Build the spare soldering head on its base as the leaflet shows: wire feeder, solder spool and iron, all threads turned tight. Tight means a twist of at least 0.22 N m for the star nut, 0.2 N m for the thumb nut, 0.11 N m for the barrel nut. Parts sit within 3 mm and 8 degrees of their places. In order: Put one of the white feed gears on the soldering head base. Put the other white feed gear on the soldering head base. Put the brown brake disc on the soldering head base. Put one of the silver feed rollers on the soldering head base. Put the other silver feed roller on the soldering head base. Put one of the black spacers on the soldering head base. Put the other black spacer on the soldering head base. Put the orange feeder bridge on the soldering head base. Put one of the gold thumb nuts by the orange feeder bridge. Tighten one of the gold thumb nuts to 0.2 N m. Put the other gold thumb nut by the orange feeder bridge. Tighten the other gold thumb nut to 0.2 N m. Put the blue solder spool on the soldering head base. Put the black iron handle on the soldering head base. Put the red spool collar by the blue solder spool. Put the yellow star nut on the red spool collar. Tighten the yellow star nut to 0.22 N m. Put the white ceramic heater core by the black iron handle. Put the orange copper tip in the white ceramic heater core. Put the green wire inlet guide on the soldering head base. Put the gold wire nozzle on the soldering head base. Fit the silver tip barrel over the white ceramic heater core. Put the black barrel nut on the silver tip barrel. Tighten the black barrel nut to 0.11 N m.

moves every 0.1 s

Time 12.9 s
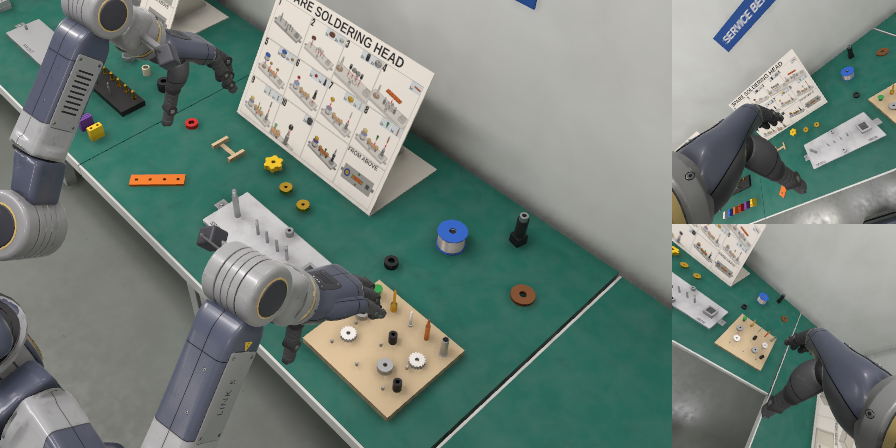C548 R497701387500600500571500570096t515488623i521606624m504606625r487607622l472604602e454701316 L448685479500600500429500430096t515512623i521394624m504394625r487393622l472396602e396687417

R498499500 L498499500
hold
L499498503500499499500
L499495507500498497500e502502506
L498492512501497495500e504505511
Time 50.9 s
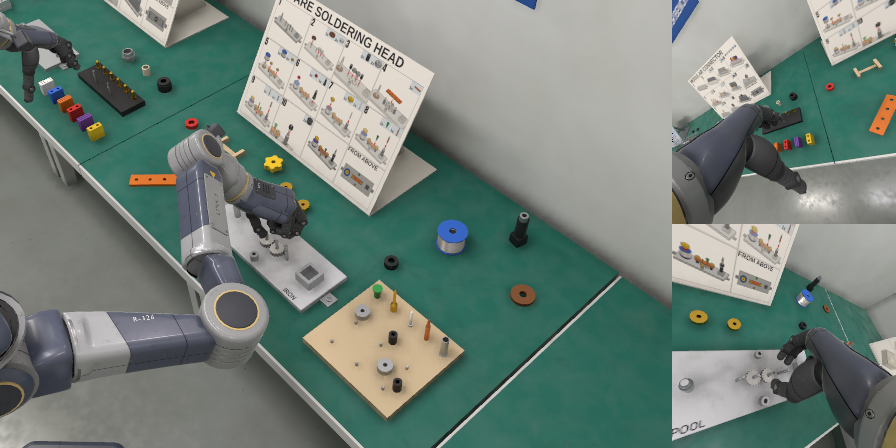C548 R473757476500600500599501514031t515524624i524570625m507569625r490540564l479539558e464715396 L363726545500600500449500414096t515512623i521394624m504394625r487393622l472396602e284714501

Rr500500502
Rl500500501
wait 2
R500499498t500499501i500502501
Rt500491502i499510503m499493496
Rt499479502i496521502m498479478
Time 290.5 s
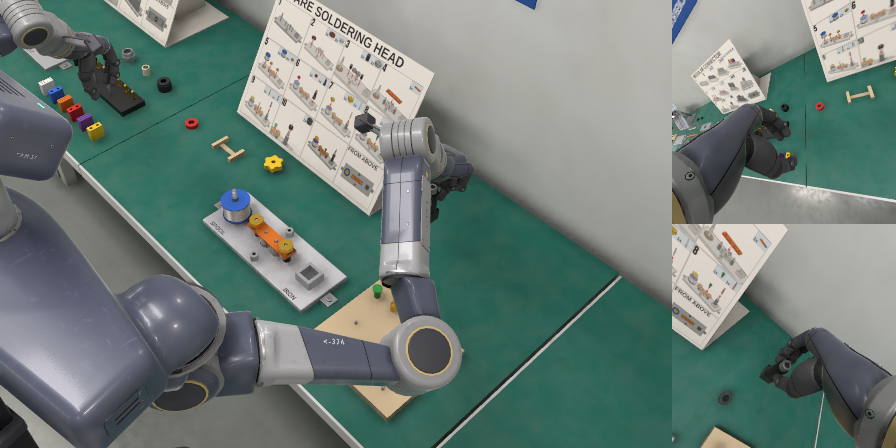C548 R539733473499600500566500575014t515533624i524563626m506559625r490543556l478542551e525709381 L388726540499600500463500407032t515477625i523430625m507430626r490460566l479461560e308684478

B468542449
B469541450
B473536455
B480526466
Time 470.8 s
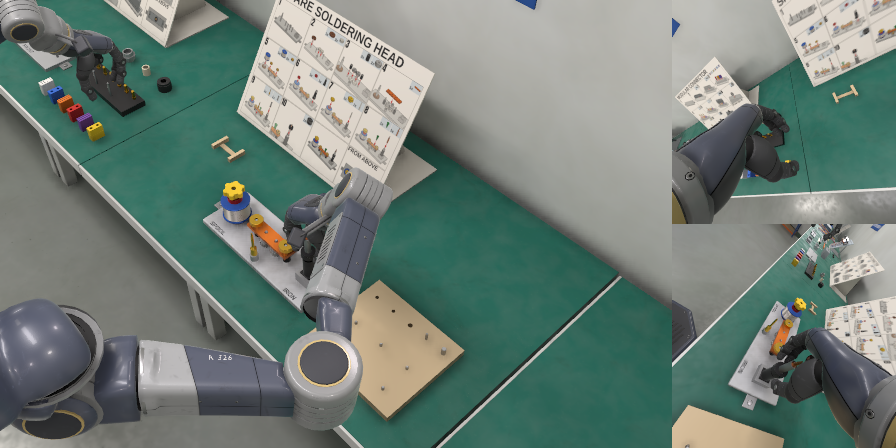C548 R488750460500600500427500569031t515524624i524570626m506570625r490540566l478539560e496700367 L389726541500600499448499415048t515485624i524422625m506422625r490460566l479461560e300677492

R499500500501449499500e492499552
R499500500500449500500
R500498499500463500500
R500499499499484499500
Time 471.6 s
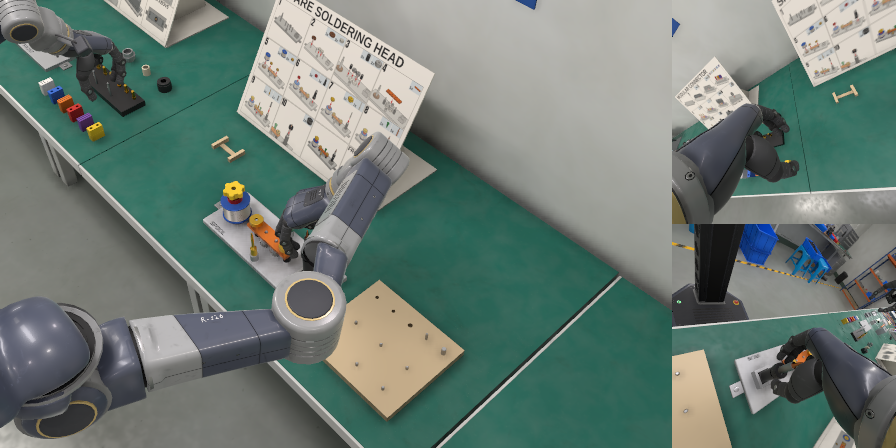C548 R488750460500600500401500512031t515524624i524569625m506570625r490540566l478539560e491699389 L389726541500600499448499415048t515485624i524422625m506422625r490460566l479461560e300677492

R500500499500499500500i500494500
Rt500504500
R499500499500500500500t500504500i500496500m500495500
Rt500501500i500494500m500495500
Rt500499500i500499500
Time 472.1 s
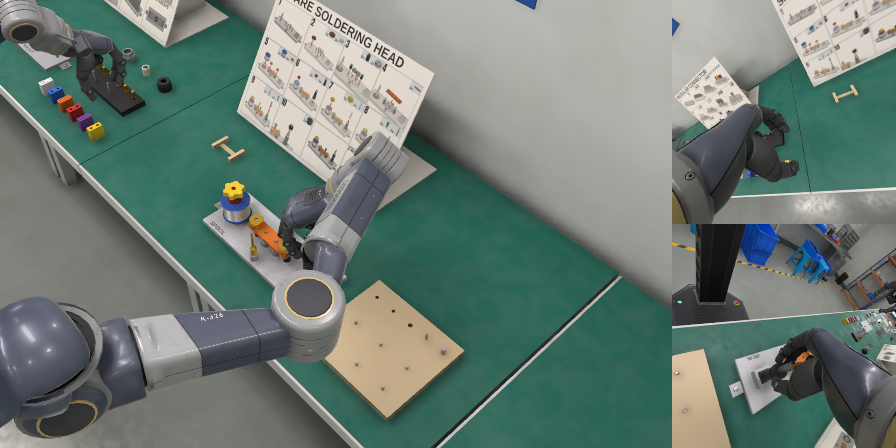C548 R488750460500600500401500512021t515526625i524562626m506562626r490540566l478539560e491699389 L389726541500600499448499415048t515485624i524422625m506422625r490460566l479461560e300677492

Rt500506499i499498499m500499499
Rt501516496i498495498m500496498r500500498l501501498
Rt502525492i498490496m500492496r500500497
R500499498t502521493l501500497
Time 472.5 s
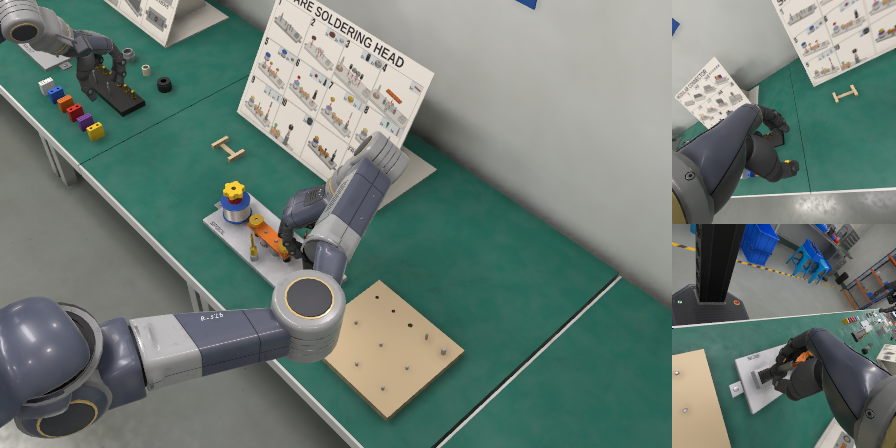C548 R488750460500600500401500512018t514530624i524563625m506562625r490540564l479540558e491699389 L389726541500600499448499415048t515485624i524422625m506422625r490460566l479461560e300677492

R500499498500514500500i499488497m500490496r500500497l501500497e505500484
R500500498500537499500t503515496i498490497m500492497r500500497
R500500498500551500500t503516496i498489497r500500497l500500498e513503447
R500499498501554500500t504519494i498488496m499491496r500500497l500500498
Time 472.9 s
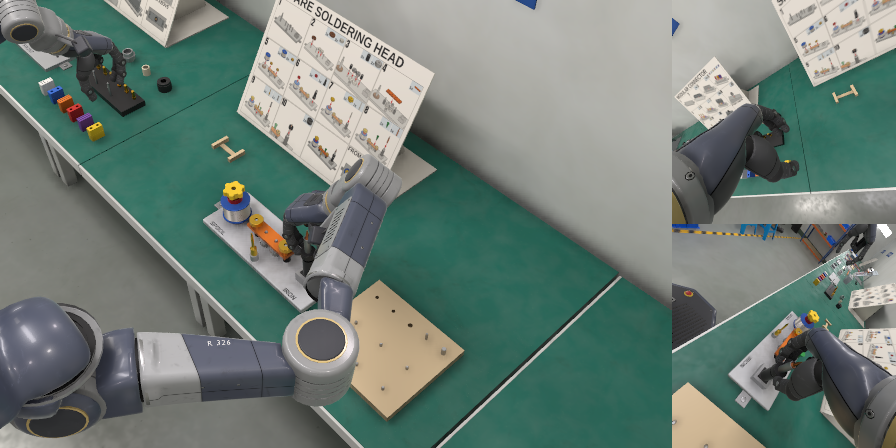C548 R488750460501600499423501564018t514529624i524562625m507562625r490540561l479540555e495699374 L389726540500600499448499415048t515485624i524422625m506422625r490460566l479461560e300677492

R500499498501551500500t504522493i498488496m499490496l500500498
R500499499501546500500t505524492i498487496r500501497l500501498e502479466
R499499499501542500500l500501498e501467478
R499500499501538500500l500501498e499463489 Le501500501
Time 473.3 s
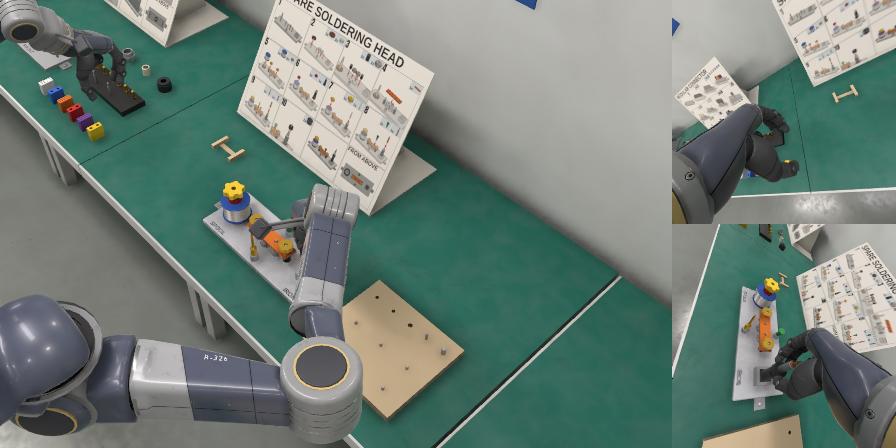C548 R488750460501600499481501598017t514530624i525563626m506561625r491541558l479541552e497691359 L389726541500600499448499415048t515485624i524422625m506422625r490460566l479461560e300676492

R499500499501534500500
R500499498500532500500i497486495r499501499l500501499
R499500499500532500500e496474512
R499500499500532500500t505519494i497488496m500492497l500501499e498489514
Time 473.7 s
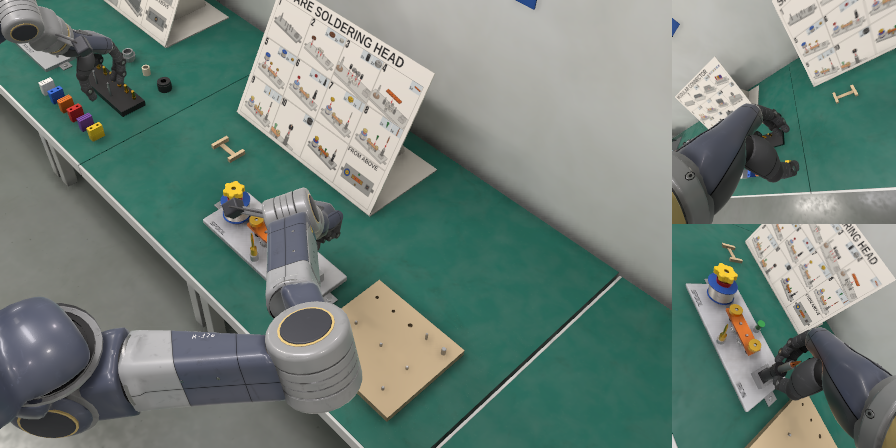C548 R488750460500600499530501595017t514530624i525562626m506561625r490542557l478542551e495676360 L389726541500600499448499415048t515485624i524422625m506422625r490460566l479461560e300677492

R499500499500533500500t505517494i497489496m500493497r500502499
R499500499500536500500t505521493i497487496m500492497
R499500499500542500500t505523492i497486495m500491496e497497533
R500500500500547500500
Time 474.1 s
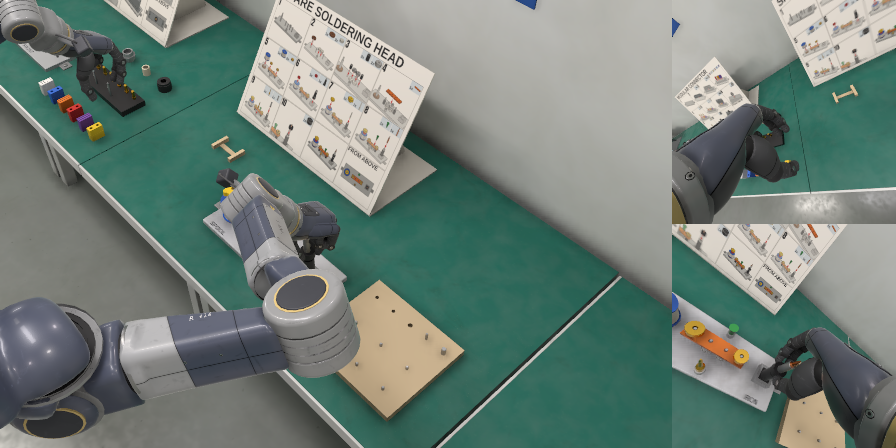C548 R488750460500600500578500562017t515530624i525563626m506561625r490543556l478542551e494674370 L389726541500600499448499415048t515485624i524422625m506422625r490460566l479461560e300677492

R500500500499551500500e491503550
R499500499499550500500
R499500499499537499500e489505537
R499500498499524500500
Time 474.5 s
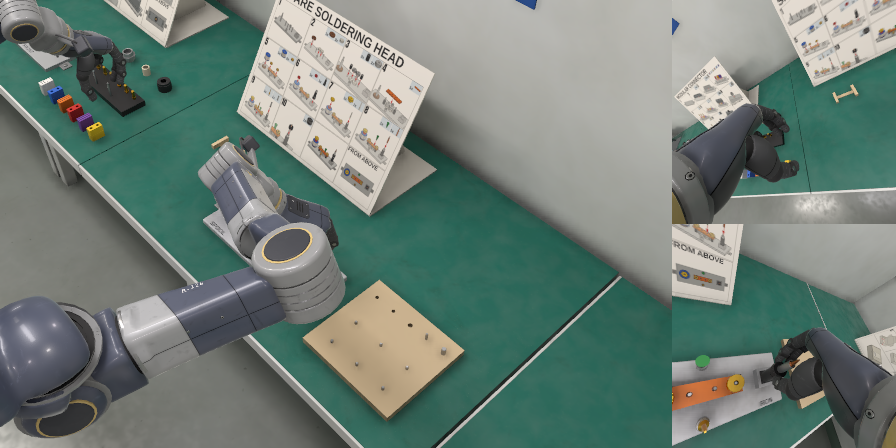C548 R488750460500600500600500504017t515530624i524563626m506561625r490543556l478542551e490676388 L389726541500600499448499415048t515485624i524422625m506422625r490460566l479461560e300677492

R499500498500519501500
R499500498500517500500t504520493i497488495m500493497
R499500498499516500500t504516495i498489496m500495498
R499500499499517500500
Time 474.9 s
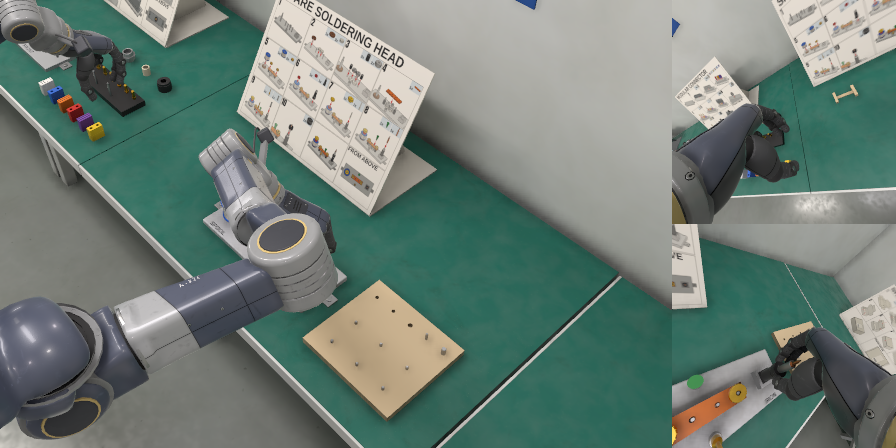C548 R488750460500600500597500478018t516529624i524563625m506561625r490543556l478542551e488679395 L389726541500600499448499415048t515485624i524422625m506422625r490460566l479461560e300677492

R500499499500517500500e494504513
R500499499500516500500t503517495m500494498
R500500499500516500500t503516495m500495498
R500500499500517500500
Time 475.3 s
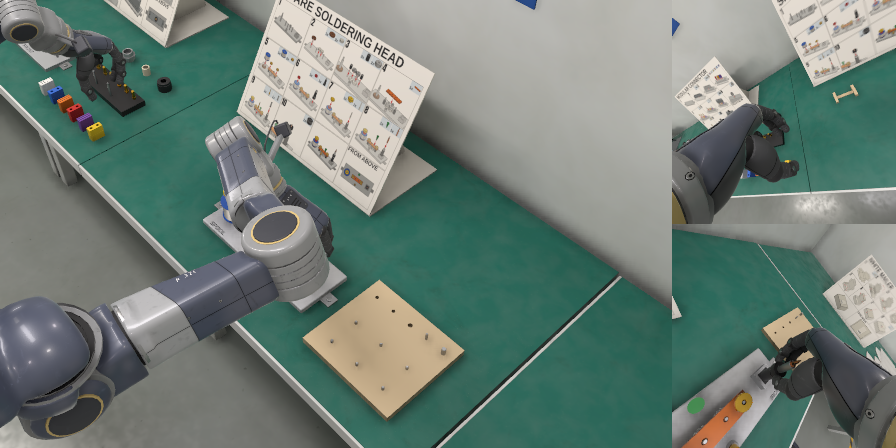C548 R488750460500600499588500453018t515529624i525563625m506561625r490543556l478542551e485681400 L389726541500600499448499415048t515485624i524422625m506422625r490460566l479461560e300677492

R500500499500517500500e494504510
R500500498500516501500e492497512
R500499498500516500500e491494512
R500499499501515500500e492495511
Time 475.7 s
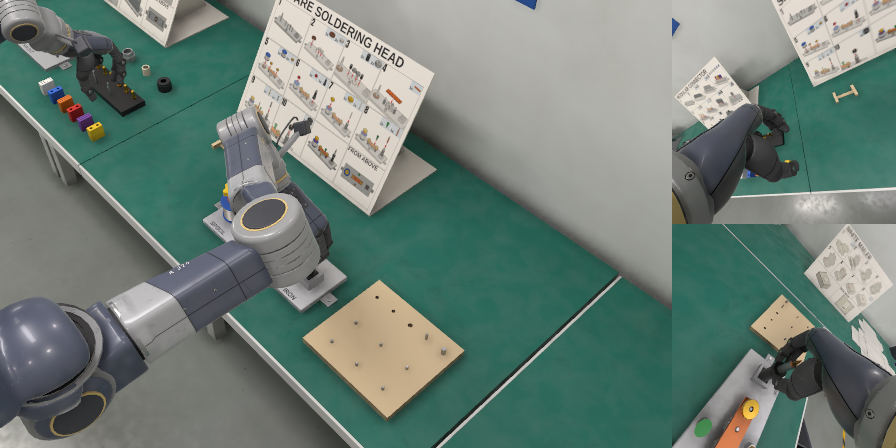C548 R488750460500600499574500432018t515529624i525563625m506561625r490543556l478542551e482680405 L389726541500600499448499415048t515485624i524422625m506422625r490460566l479461560e300677492

R500499499501509500500
hold
hold
hold
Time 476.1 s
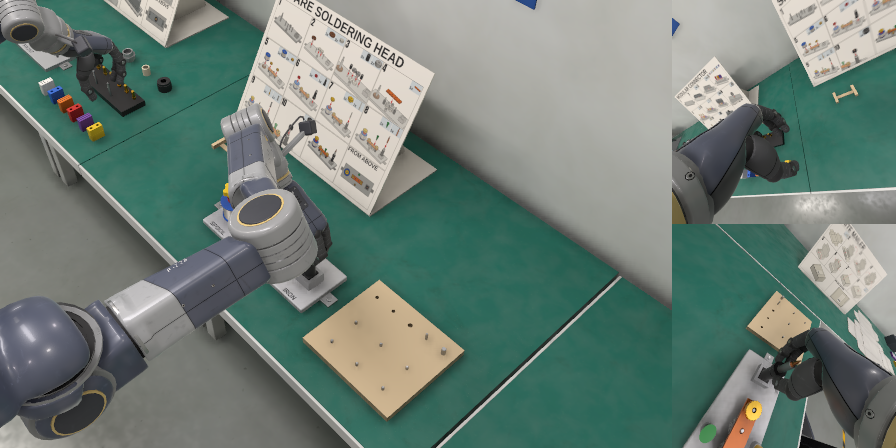C548 R488750460500600500570500429018t515529624i525563625m506561625r490543556l478542551e481680406 L389726541500600499448499415048t515485624i524422625m506422625r490460566l479461560e300677492

R500500499500505500500
R500500499500510500500e494499507
R500499499500511500500e492495509
R500499499500510500500
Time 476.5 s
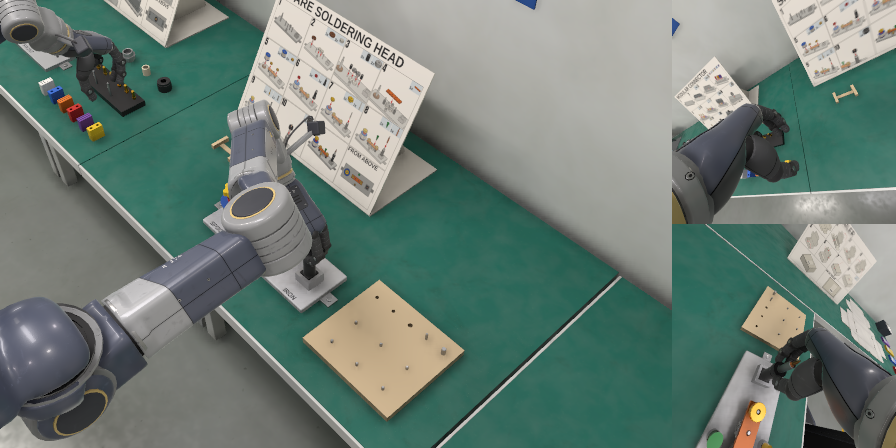C548 R488750460500600500560500420018t515529624i525563625m506561625r490543556l478542551e479679408 L389726541500600499448499415048t515485624i524422625m506422625r490460566l479461560e300677492

R500500498500506500500
hold
hold
R500499499500505500500
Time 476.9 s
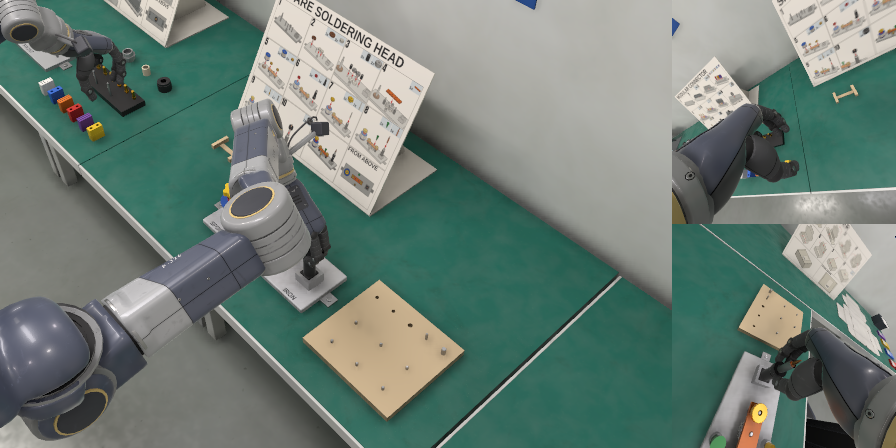C548 R488750460500600500556500417018t515529624i525563625m506561625r490543556l478542551e478679409 L389726541500600499448499415048t515485624i524422625m506422625r490460566l479461560e300677492

R500499499500510500500
R500500499501512500500
R500500499501511500500
R500499498500506500500
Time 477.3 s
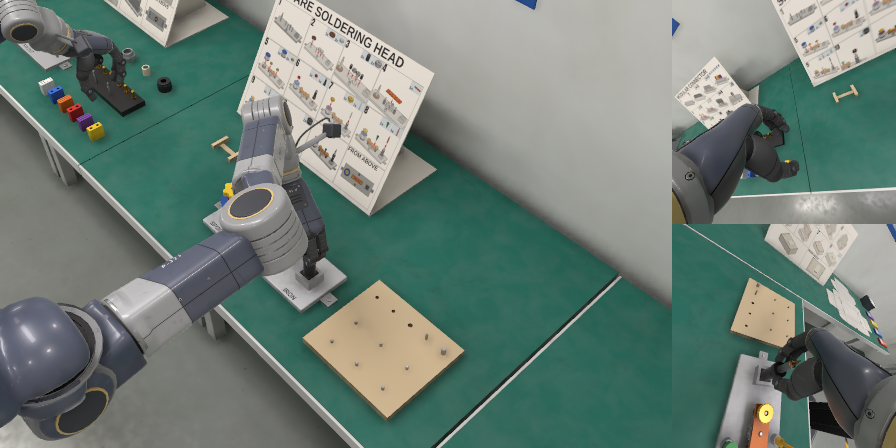C548 R488750460500600500542500409018t515529624i525563625m506561625r490543556l478542551e478682410 L389726541500600499448499415048t515485624i524422625m506422625r490460566l479461560e300677492

hold
hold
R500500499500505500500e495497505
R500500499500510500500e492495508
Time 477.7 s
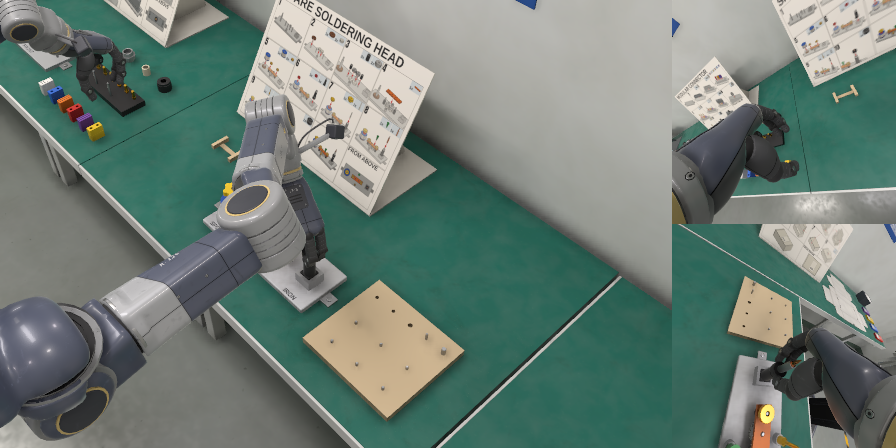C548 R488750460500600500537500407018t515529624i525563625m506561625r490543556l478542551e477681411 L389726541500600499448499415048t515485624i524422625m506422625r490460566l479461560e300677492

R500499499500511500500
R500499499500510500500
R500500498500506500500
hold
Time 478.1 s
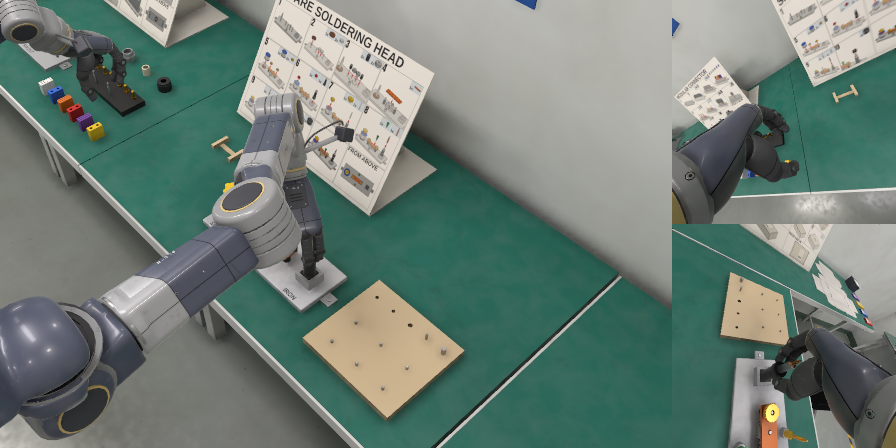C548 R488750460500600499526500403018t515529624i525563625m506561625r490543556l478542551e475682413 L389726541500600499448499415048t515485624i524422625m506422625r490460566l479461560e300677492

R500499498501501500500
hold
hold
R500500499500504500500
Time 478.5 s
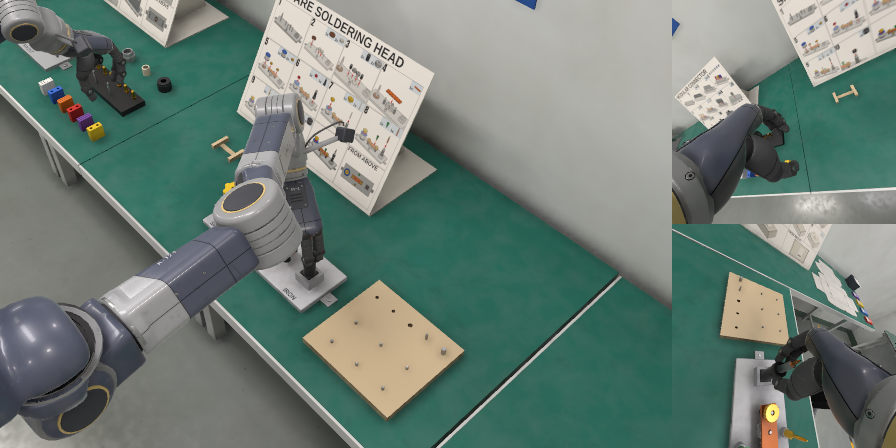C548 R488750460500600500524500403018t515529624i525563625m506561625r490543556l478542551e475681412 L389726541500600499448499415048t515485624i524422625m506422625r490460566l479461560e300677492

R500500499500509500500
R499499499500511500500
R500499498500511500500e495500505
R500500498500507500500
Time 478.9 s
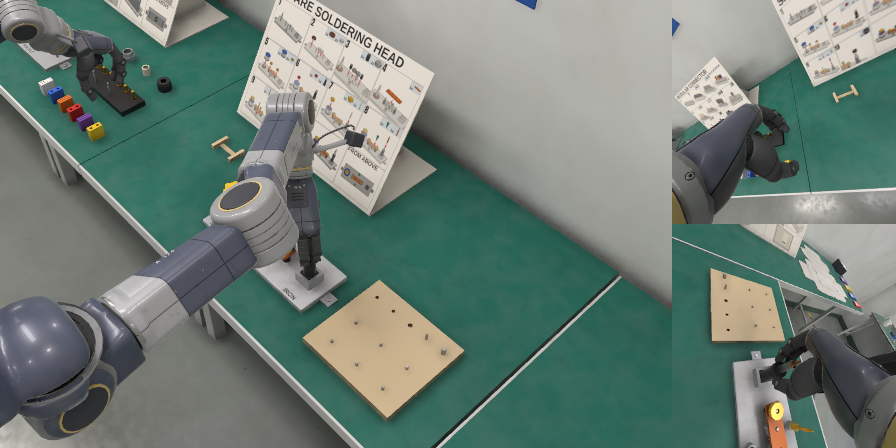C548 R488750460500600500509500400018t515529624i525563625m506561625r490543556l478542551e474683414 L389726541500600499448499415048t515485624i524422625m506422625r490460566l479461560e300677492

R500499499
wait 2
Rt503512497i498491498m500496499
Rt501504499i499497499m500499499
Rt500499500i500501500m500501500
Rt500498500i500502500m500502500
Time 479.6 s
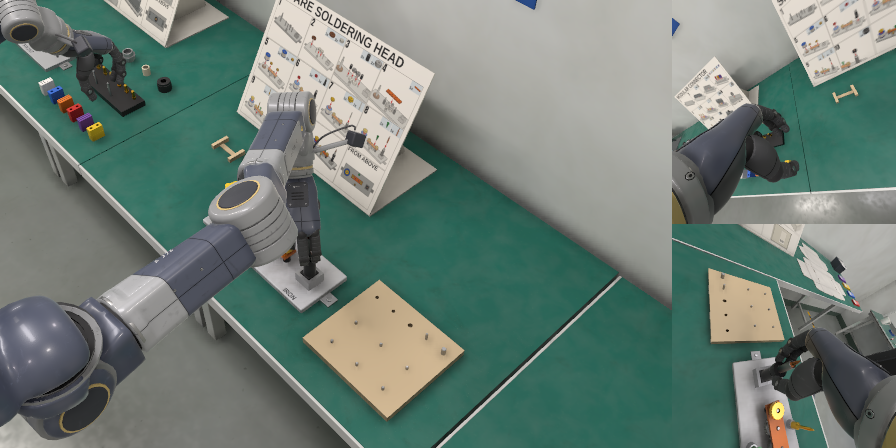C548 R488750460500600500508500400021t515528624i525564626m506562625r490543556l478542551e474683415 L389726541500600499448499415048t515485624i524422625m506422625r490460566l479461560e300677492

Rt500497500i500503500m500503500
Rt500496500i500504500m500504500
Rt500496500i499505500m500506500r500498504l500498504
Rt500498500i499503500l500499503
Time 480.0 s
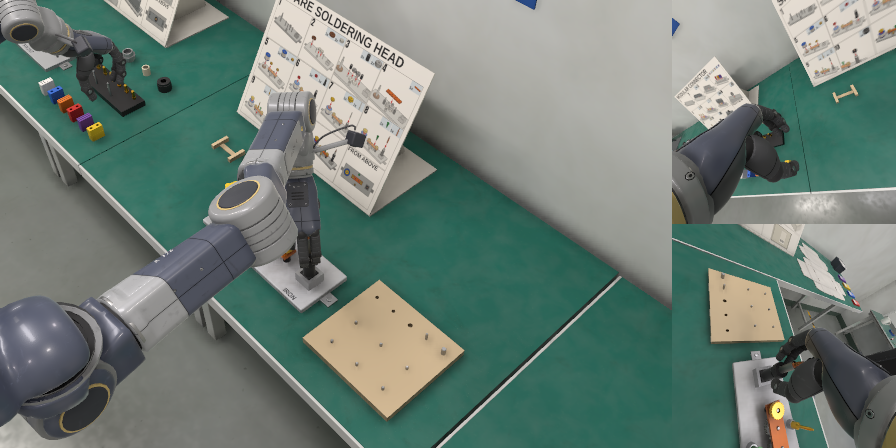C548 R488750460500600500508500400029t515524624i524569626m506567625r490542558l478541552e474683414 L389726541500600499448499415048t515485624i524422625m506422625r490460566l479461560e300677492

Rr500498507l501498506
Rr500500504l500499503
Rr500500504l500500503
Rm500501500r500500502l500500502
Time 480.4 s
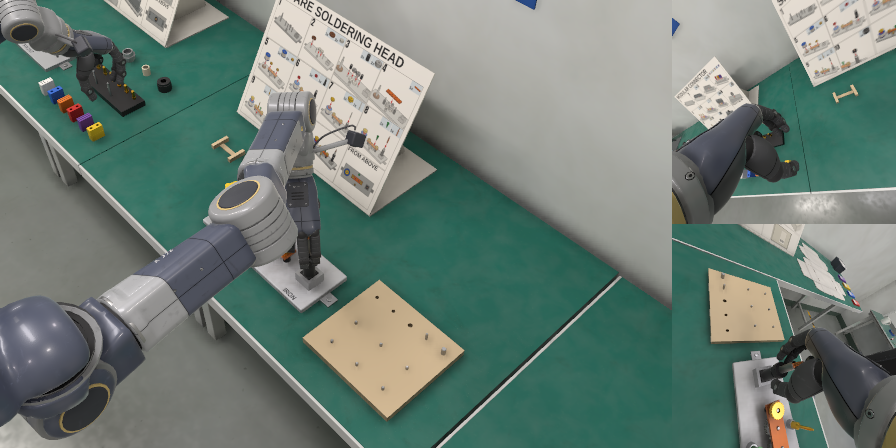C548 R488750460500600500508500400031t515524624i524570626m506569625r490541563l478540557e474683414 L389726541500600499448499415048t515485624i524422625m506422625r490460566l479461560e300677492

R499500498501496500500r500500502
R500500498501476500500r500500502
R500499498500456500500l501500501e506479488
R500499498500448500500r500499501
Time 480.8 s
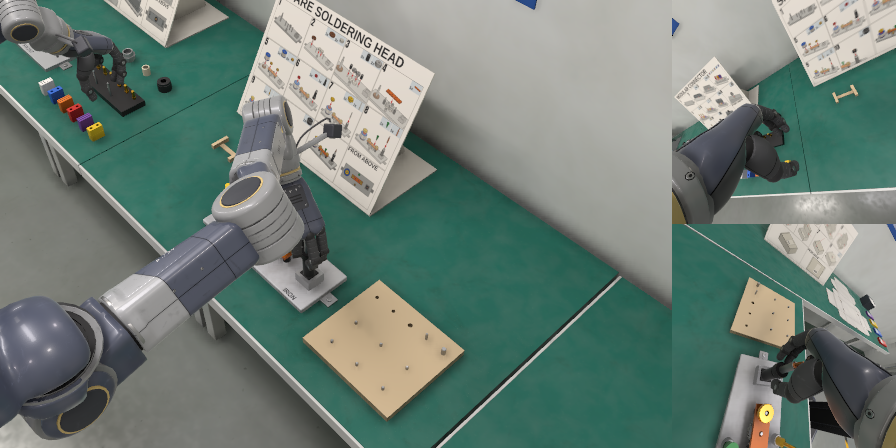C548 R488750460499600500552500414031t515524624i524570626m506570625r490541565l479540558e476677411 L389726541500600499448499415048t515485624i524422625m506422625r490460566l479461560e300677492

R500499498500447500500r500499501e510476479
R500499499500447500500l500499501
R500500498500446500500
R499500498500446500500
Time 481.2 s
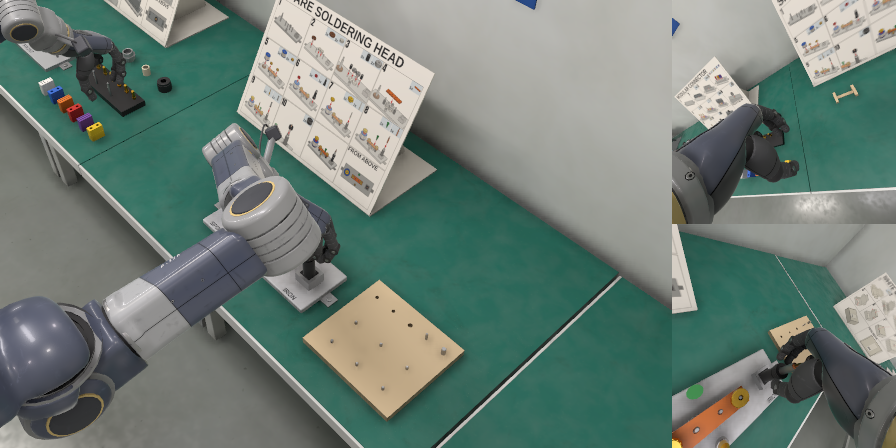C548 R488751460500600499598500481031t515524624i524570626m506570625r490540566l479539559e482668399 L389726541500600499448499415048t515485624i524422625m506422625r490460566l479461560e300677492

R499499499500447500500
R499499499500447501500e522504451
R499499498501450501500
R500499498501469500500
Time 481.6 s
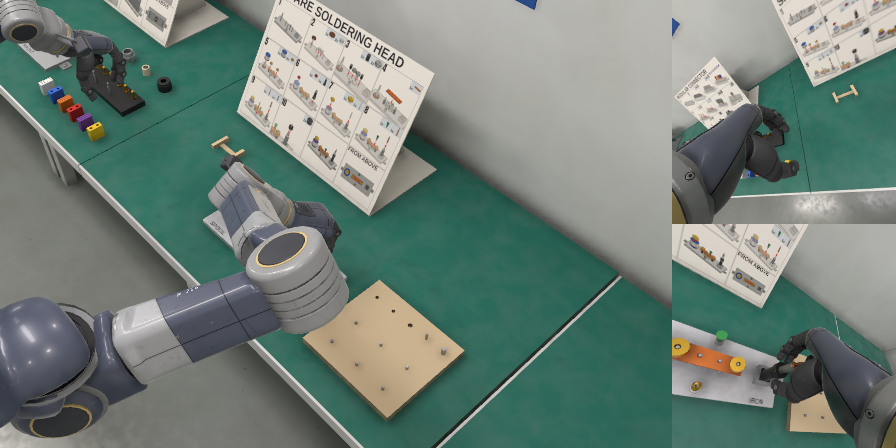C548 R488750460500600499584501554031t515524624i524570626m506570625r490540566l479539560e490667379 L389726541500600499448499415048t515485624i524422625m506422625r490460566l479461560e300677492

hold
hold
hold
R500500499501500500500t500504500i500495500m500496500
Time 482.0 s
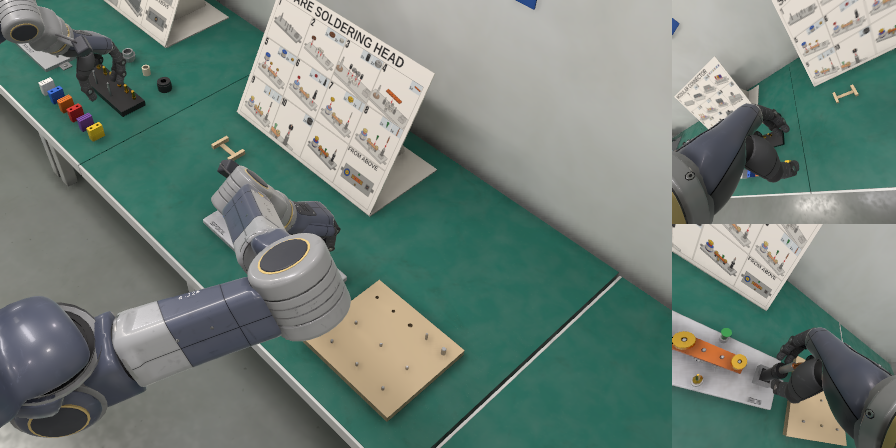C548 R488750460500600499582500557031t515524624i524570626m506570625r490540566l479539560e491667377 L389726541500600499448499415048t515485624i524422625m506422625r490460566l479461560e300677492

Ri500494500
Rt500504500i500494500m500496500
Rt500504500i500494499m500496500
Rt500504500i500494499m500496500
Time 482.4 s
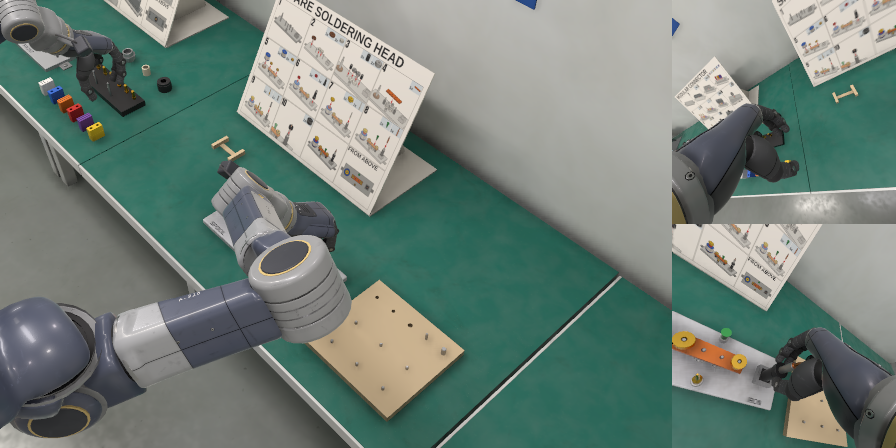C548 R488750460500600500582500557022t515528624i524563626m506565625r490540566l479539560e491667376 L389726541500600499448499415048t515485624i524422625m506422625r490460566l479461560e300677492

Rt500499500i500499500m500496500
Rt500501500i499499500m500500499
Rt501511497i499495498m500497498r500500498l500501499
Rt502520494i498491497m500494497r500500497l501500497
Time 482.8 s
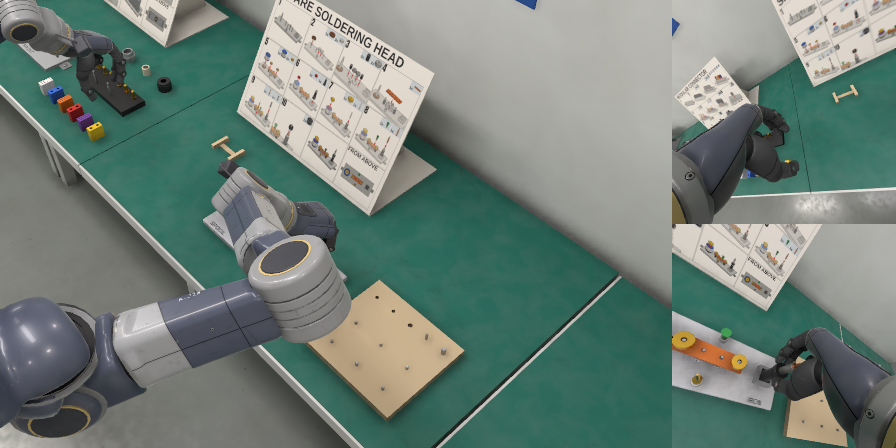C548 R488750460500600500582500557020t515528624i524562625m506564624r490540565l478539559e491667376 L389726541500600499448499415048t515485624i524422625m506422625r490460566l479461560e300677492

R500500499500501500500
R500499499500507500500t501517495m500492498r500500497l501501497
R500499498500513500500i499491497r500500497l501501497
R500499499500516500500m499491497
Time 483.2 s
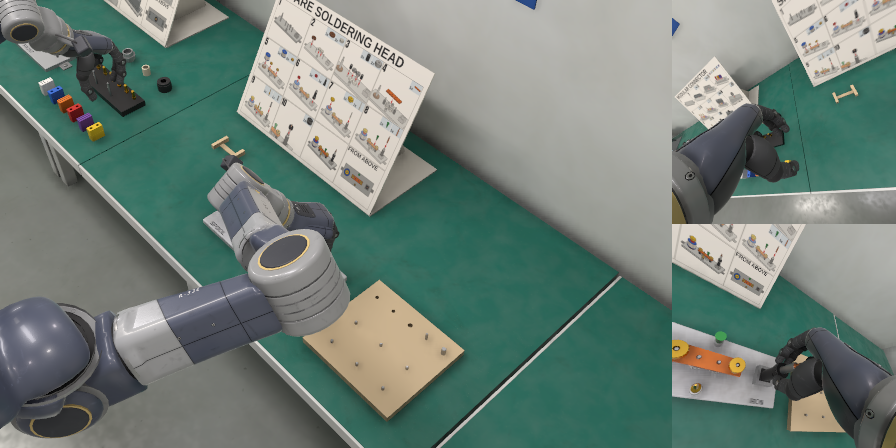C548 R488750460500600500589500545018t515530624i524561625m507564625r490540561l479540555e490668379 L389726541500600499448499415048t515485624i524422625m506422625r490460566l479461560e300677492

R500500499500516500500t502517495r500500497l500500498e496501516
R500500499500516500500i498491497r500500497l500500498
R500499498500516500500t502518494m500491496l500500498
R500499498500515500500r500501498l500501498
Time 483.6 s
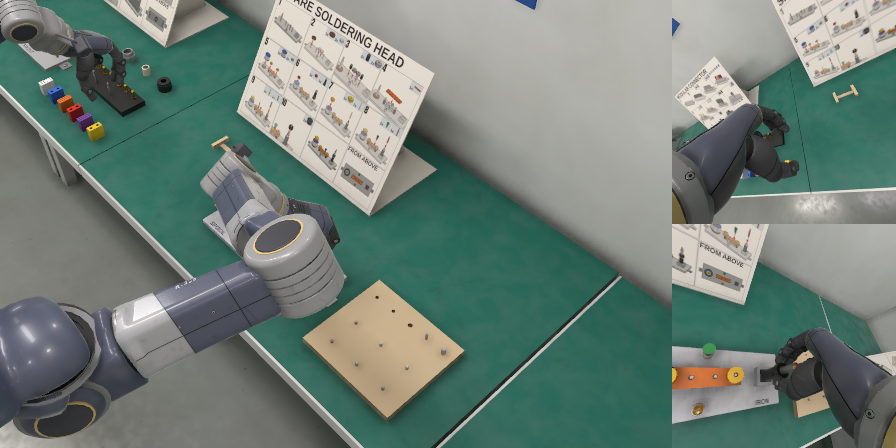C548 R488750460500600500598500522018t515530624i524561625m506564625r491540559l479540553e489669385 L389726541500600499448499415048t515485624i524422625m506422625r490460566l479461560e300677492

R500500499500515500500
R499500499500516500500e494502516
R499499499500515500500r499501499l500501499
R500499499500509500500
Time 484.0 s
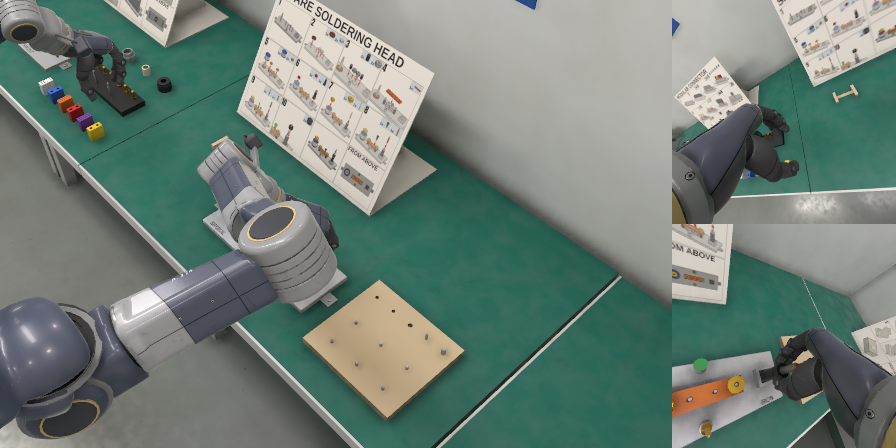C548 R488750460500600500600500500018t515530624i524561625m506564625r490541557l478541551e487670391 L389726541500600499448499415048t515485624i524422625m506422625r490460566l479461560e300677492

hold
Rt503518494m499490496r500501499
hold
hold
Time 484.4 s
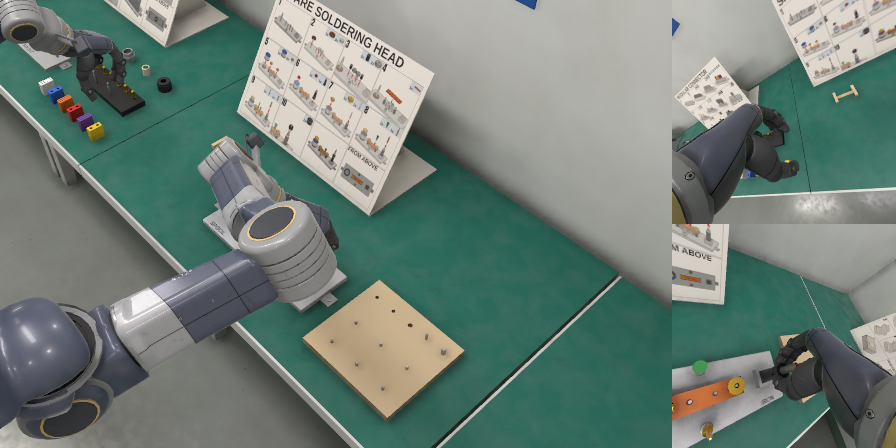C548 R488750460500600500600500499017t515530624i524561625m506564625r490542556l478542551e487670392 L389726541500600499448499415048t515485624i524422625m506422625r490460566l479461560e300677492

R500499498500502500500
R500499498500503500500
R500500499500502500500
hold
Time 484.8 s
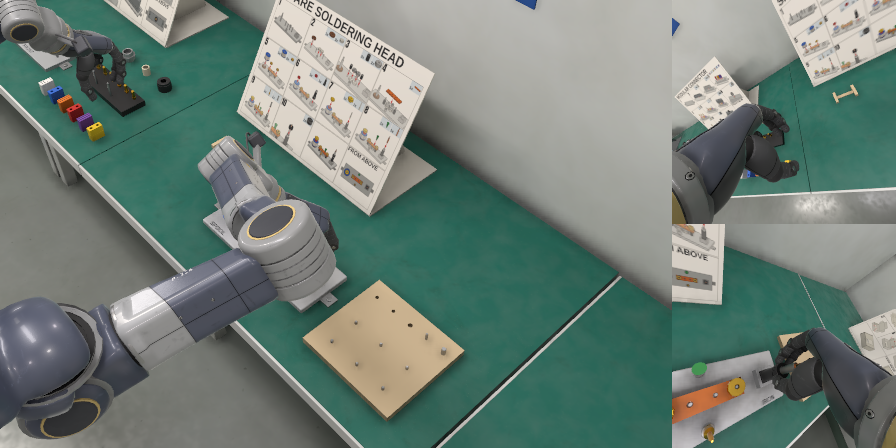C548 R488750460500600500600500496017t515530624i524561625m506564625r490542556l478542551e486671392 L389726541500600499448499415048t515485624i524422625m506422625r490460566l479461560e300677492

hold
R500499498
hold
R500499498
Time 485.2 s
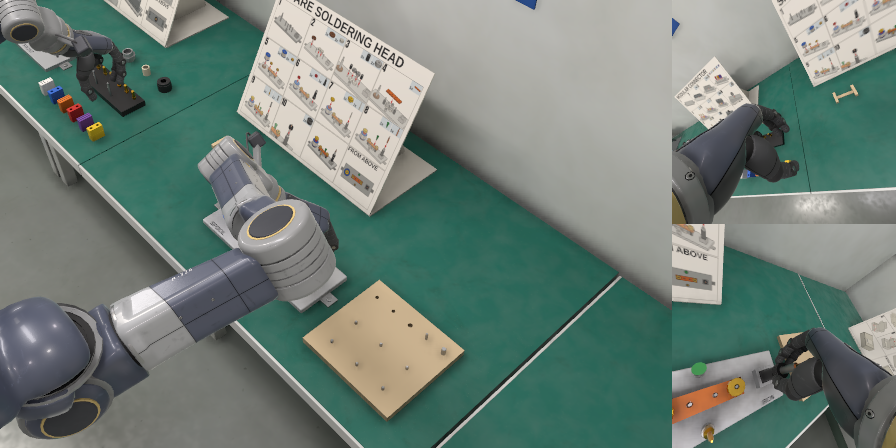C548 R488750460500600500600500496017t515530624i524561625m506564625r490542556l478542551e486671393 L389726541500600499448499415048t515485624i524422625m506422625r490460566l479461560e300677492

hold
R500499498
hold
hold
